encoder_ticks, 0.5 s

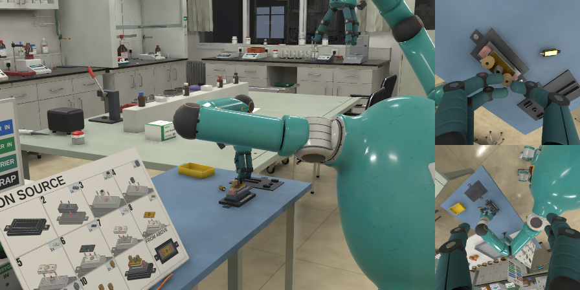R joints 163 35 -51 68 132 -115 -91, 283 64 507, -3 26 -97, -99 -14 -1, 126, tips 0 -75 146, 12 74 147, -12 74 147. L joints 86 95 -51 127 -81 88 48, 409 303 68, 0 0 -100, 99 -13 0, 5, tips 0 13 129, 12 -14 131, -12 -6 128. Torso joints 369. Base. Camera -1019 911 567, 91 -33 -24, -35 -94 -1
3901,2445,1469,2825,3548,743,1015,126,0,-75,146,12,74,147,-12,74,147,3021,3130,1470,3491,1125,3052,2592,5,0,13,129,12,-14,131,-12,-6,128,369,0,0,2048

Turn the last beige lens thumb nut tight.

3902,2445,1469,2825,3548,742,1015,126,0,-75,146,12,74,147,-12,74,147,2991,3139,1502,3502,1125,3052,1868,0,0,10,127,12,-8,128,-12,-8,129,369,0,0,2048
